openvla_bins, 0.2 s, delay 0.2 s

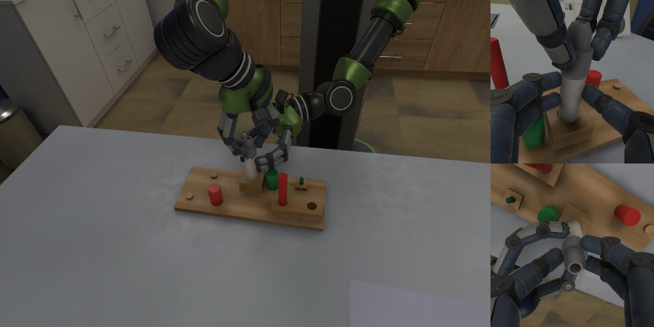R 9 -37 592, 7 70 71, -93 30 -21, 16, tips 0 -17 145, 12 17 146, -12 17 146. L 16 -10 631, -55 72 -43, -82 -36 45, 17, tips 0 17 145, 12 -17 146, -12 -17 146. Base. Camera 520, -8 -70 -71

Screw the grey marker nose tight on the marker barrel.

128 128 128 135 183 183 3 128 128 128 128 128 128 128 128 128 128 128 128 128 128 128 5 128 128 128 128 128 128 128 128 128 128 128 128
